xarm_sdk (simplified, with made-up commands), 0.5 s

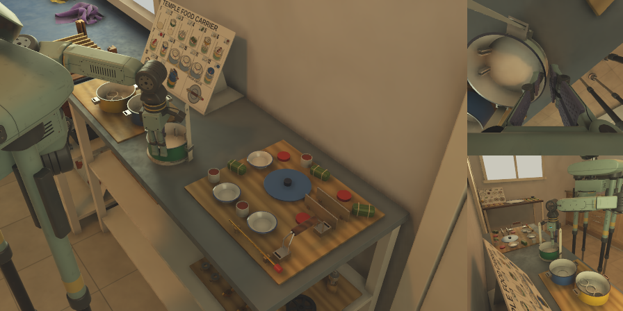R 566 -63 843, 2 0 -100, -96 -29 -2, 17. Base. Camera -318 -821 1742, 67 39 -63, 50 -87 0
arm.set_servo_cartesian([566.1, -63.0, 843.4, -179.0, -0.2, -73.4])
arm.set_gripper_position(120)
base.move(0.0, 0.0, 0.0)

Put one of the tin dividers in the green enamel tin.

arm.set_servo_cartesian([565.5, -65.8, 888.0, -179.0, -0.2, -73.4])
